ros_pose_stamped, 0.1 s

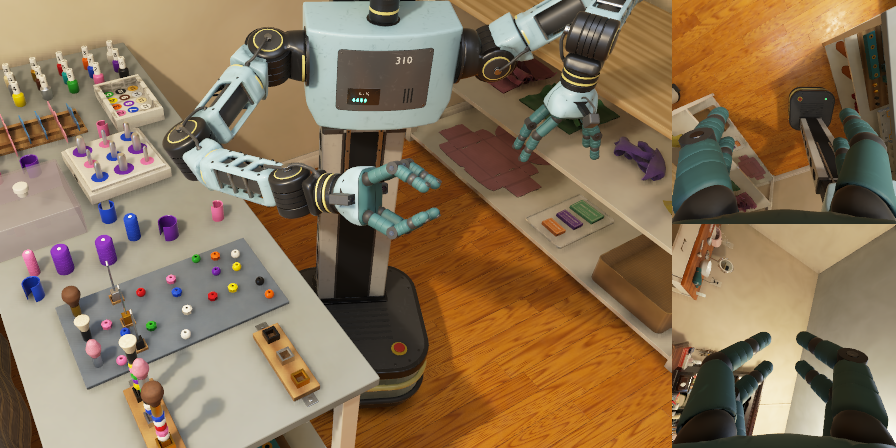R 649 -33 478, 52 79 32, -53 1 85, 25, tips 19 -21 131, 19 21 131, -19 21 131, -19 -21 131. L 385 277 361, 0 0 -100, 0 -100 0, 112, tips 19 66 131, 19 -66 131, -19 -66 131, -19 66 131. Base. Camera 1333 -246 1076, -73 10 -68, 10 99 4
right_pose: {position: {x: 0.6494, y: -0.0334, z: 0.4781}, orientation: {x: 0.035, y: 0.582, z: 0.704, w: 0.405}}
right_gripper: {position: 0.0252}
right_thumb: {thumb_x: 0.0186, thumb_y: -0.0207, thumb_z: 0.1309}
right_index: {index_x: 0.0186, index_y: 0.0207, index_z: 0.1312}
right_middle: {middle_x: -0.0186, middle_y: 0.0207, middle_z: 0.1312}
right_ring: {ring_x: -0.0186, ring_y: -0.0206, ring_z: 0.1312}
left_pose: {position: {x: 0.3855, y: 0.2775, z: 0.3610}, orientation: {x: 1.000, y: 0.001, z: -0.001, w: 0.001}}
left_gripper: {position: 0.1117}
left_thumb: {thumb_x: 0.0186, thumb_y: 0.0661, thumb_z: 0.1310}
left_index: {index_x: 0.0186, index_y: -0.0661, index_z: 0.1310}
left_middle: {middle_x: -0.0186, middle_y: -0.0661, middle_z: 0.1310}
left_ring: {ring_x: -0.0186, ring_y: 0.0661, ring_z: 0.1310}
base: {forward: 0.0000, left: 0.0000, turn_left: 0.000}

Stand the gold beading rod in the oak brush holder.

right_pose: {position: {x: 0.7055, y: -0.1677, z: 0.4280}, orientation: {x: 0.265, y: 0.561, z: 0.592, w: 0.514}}
right_gripper: {position: 0.0251}
right_thumb: {thumb_x: 0.0186, thumb_y: -0.0203, thumb_z: 0.1312}
right_index: {index_x: 0.0186, index_y: 0.0204, index_z: 0.1312}
right_middle: {middle_x: -0.0186, middle_y: 0.0204, middle_z: 0.1312}
right_ring: {ring_x: -0.0186, ring_y: -0.0204, ring_z: 0.1312}
left_pose: {position: {x: 0.3855, y: 0.2774, z: 0.3610}, orientation: {x: 1.000, y: 0.001, z: 0.000, w: 0.000}}
base: {forward: 0.0000, left: -0.0001, turn_left: 0.000}
